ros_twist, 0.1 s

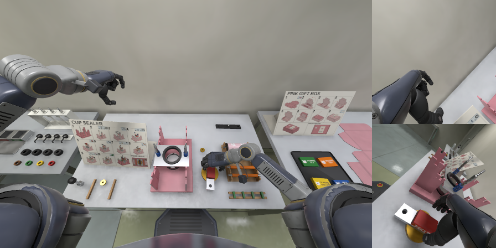R 327 -142 841, 0 0 -100, 12 99 0, 68, tips 15 5 125, 21 89 126, 4 89 125, -12 89 122, -28 91 108. L 502 268 1197, 26 -7 -96, -93 25 -26, 41, tips 15 -9 117, 15 -85 118, 6 -43 74, -10 -40 66, -21 -39 59. Base. Head 0 52. Camera 108 1 1513, 61 0 -79, 0 -100 0

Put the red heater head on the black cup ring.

right_twist: {linear: {x: 0.004, y: 0.001, z: -0.128}, angular: {x: 0.00, y: 0.00, z: 0.04}}
right_gripper: {position: 0.059}
right_thumb: {thumb_x: -0.001, thumb_y: 0.057, thumb_z: 0.000}
right_index: {index_x: 0.000, index_y: -0.056, index_z: 0.000}
right_middle: {middle_x: 0.000, middle_y: -0.061, middle_z: 0.000}
right_ring: {ring_x: 0.000, ring_y: -0.059, ring_z: 0.000}
right_little: {little_x: 0.000, little_y: -0.080, little_z: 0.005}
left_twist: {linear: {x: 0.000, y: 0.000, z: 0.000}, angular: {x: 0.00, y: 0.00, z: 0.00}}
left_gripper: {position: 0.041}
left_thumb: {thumb_x: 0.000, thumb_y: 0.000, thumb_z: 0.000}
left_index: {index_x: 0.000, index_y: 0.000, index_z: 0.000}
left_middle: {middle_x: 0.000, middle_y: 0.000, middle_z: 0.000}
left_ring: {ring_x: 0.000, ring_y: 0.000, ring_z: 0.000}
left_little: {little_x: 0.000, little_y: 0.000, little_z: 0.000}
cmd_vel: {linear: {x: 0.000, y: 0.000}, angular: {z: 0.00}}
head: {pan: 0.00, tilt: 0.00}
